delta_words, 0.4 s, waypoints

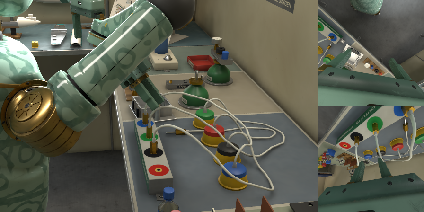R 0 430 951, 62 74 -27, 28 11 95, 39. L -203 342 1206, 0 100 0, -67 0 74, 110. Base. Camera 590, 1 42 91, 100 -2 0

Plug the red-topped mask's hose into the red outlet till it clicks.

R right 41 up 7 away 83 tipaway 4 ccw 8 tipleft 27 L right 0 B500500500
